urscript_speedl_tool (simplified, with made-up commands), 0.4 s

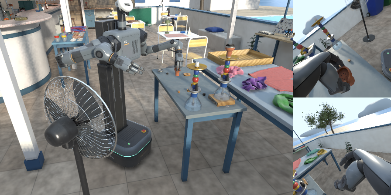R -49 382 1106, 70 58 42, 51 1 -86, 46, tips 17 15 123, 26 78 125, 6 78 124, -13 40 67. L 275 624 1822, -5 100 0, -15 -1 99, 52, tips 16 -14 124, 27 -80 125, 6 -83 125, -13 -41 58. Base. Camera 1492, -1 45 89, 100 1 0

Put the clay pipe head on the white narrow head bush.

right: speedl(in_tool([0.000, 0.000, 0.000, 0.00, 0.00, 0.00]), a=5)
right: rq_move(131)
right: set_thumb([0.000, 0.000, 0.000])
right: set_index([0.000, 0.000, 0.000])
right: set_middle([0.000, 0.000, 0.000])
right: set_ring([0.000, 0.000, 0.000])
left: speedl(in_tool([-0.021, -0.191, -0.137, 0.01, 0.00, -0.28]), a=5)
left: rq_move(158)
left: set_thumb([0.000, 0.000, 0.000])
left: set_index([0.000, 0.000, 0.000])
left: set_middle([0.000, 0.000, 0.000])
left: set_ring([0.000, 0.000, 0.000])
set_base([0.000, 0.000, 0.000])
